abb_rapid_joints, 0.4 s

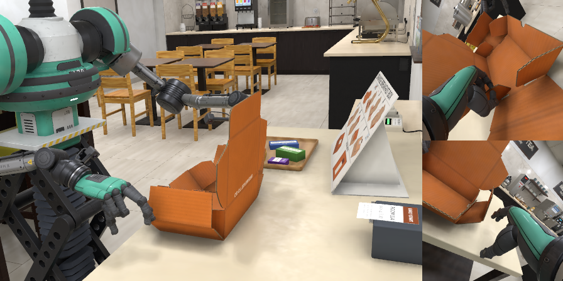R joints -30 24 -4 134 -5 -41 27, 386 -211 60, 41 3 -91, 91 4 41, 86, tips 15 -4 125, 24 97 126, 6 97 125, -10 40 66, -21 39 60. L joints 34 33 -36 87 75 -66 -65, 508 114 50, 21 -7 -98, -9 99 -9, 0, tips 18 -37 105, 19 -51 108, 7 -45 62, -10 -43 56, -22 -42 51. Torso joints 354. Base. Camera 943 -921 495, -43 86 -28, 90 43 -5
T_ROB_R: MoveAbsJ [-30.5,24.0,-4.3,134.5,-5.3,-40.6,26.9], vmax, fine, tool0;
T_ROB_R: g_MoveTo 86.1;
T_ROB_R: Set_thumb [14.5,-4.1,124.5];
T_ROB_R: Set_index [23.8,97.1,125.6];
T_ROB_R: Set_middle [6.1,97.1,125.5];
T_ROB_R: Set_ring [-9.6,40.4,66.4];
T_ROB_R: Set_little [-21.3,38.8,59.7];
T_ROB_L: MoveAbsJ [33.6,33.3,-35.7,87.2,75.1,-65.9,-65.4], vmax, fine, tool0;
T_ROB_L: g_MoveTo 0.0;
T_ROB_L: Set_thumb [18.1,-37.4,105.3];
T_ROB_L: Set_index [19.2,-51.4,108.0];
T_ROB_L: Set_middle [6.6,-45.4,62.4];
T_ROB_L: Set_ring [-10.0,-43.0,56.1];
T_ROB_L: Set_little [-22.1,-42.1,50.6];
Set_torso [354.1];
Set_base [0.0,0.0,0.0];

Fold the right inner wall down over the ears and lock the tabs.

T_ROB_R: MoveAbsJ [-24.5,23.6,-9.4,134.2,-4.6,-49.2,26.0], vmax, fine, tool0;
T_ROB_R: g_MoveTo 86.0;
T_ROB_R: Set_index [24.2,97.7,125.6];
T_ROB_R: Set_middle [6.6,96.8,125.4];
T_ROB_R: Set_ring [-9.4,40.3,65.7];
T_ROB_R: Set_little [-20.8,38.8,59.5];
T_ROB_L: MoveAbsJ [32.6,33.0,-36.0,86.2,75.1,-65.0,-66.8], vmax, fine, tool0;
T_ROB_L: Set_thumb [20.9,-54.5,97.5];
T_ROB_L: Set_index [24.5,-32.6,90.0];
T_ROB_L: Set_middle [6.6,-45.5,62.4];
T_ROB_L: Set_ring [-10.2,-42.4,56.0];
T_ROB_L: Set_little [-21.7,-42.2,50.5];
Set_base [0.0,-0.1,0.0];
